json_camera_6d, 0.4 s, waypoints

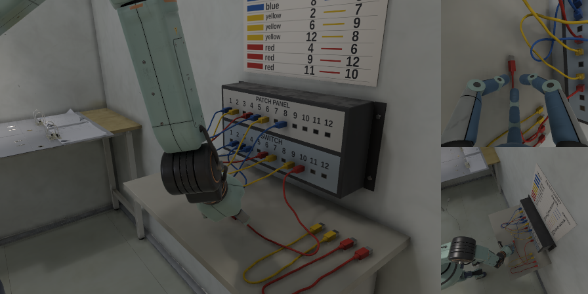R 27 136 701, 28 41 87, 92 -38 -12, 21, tips 0 -19 147, 16 9 147, -16 9 147. Base. Camera 414, -3 -94 -34
{"arm": {"position": [0.027, 0.136, 0.701], "rotation": [-0.278, -0.832, 0.480, 0.919, -0.376, -0.119], "gripper": 0.021, "thumb": [0.000, -0.019, 0.147], "index": [0.016, 0.009, 0.147], "middle": [-0.016, 0.009, 0.147]}, "base": [0.000, 0.000, 0.000]}

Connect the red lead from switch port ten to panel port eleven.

{"arm": {"position": [0.028, 0.135, 0.706], "rotation": [-0.279, -0.833, 0.479, 0.919, -0.376, -0.120], "gripper": 0.021, "thumb": [0.000, -0.018, 0.147], "index": [0.016, 0.009, 0.147], "middle": [-0.016, 0.009, 0.147]}, "base": [0.000, 0.000, 0.000]}
